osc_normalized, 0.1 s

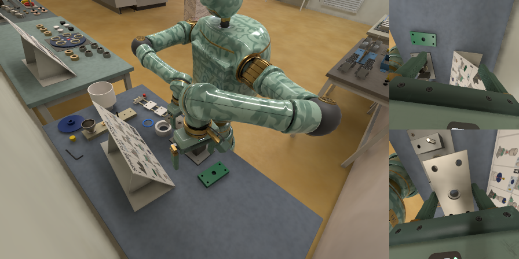R 331 104 177, 0 0 -100, 97 26 0, 70. L 435 388 329, 0 1 -100, 100 0 0, 110. Base. Camera 626 653 792, -39 -57 -73, -86 50 7

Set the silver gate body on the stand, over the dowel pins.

[-0.072, 0.045, -0.019, 0.000, 0.000, 0.000, -0.09, 0.000, 0.000, 0.000, 0.000, 0.000, 0.000, -1.00, 0.000, 0.000, 0.000]
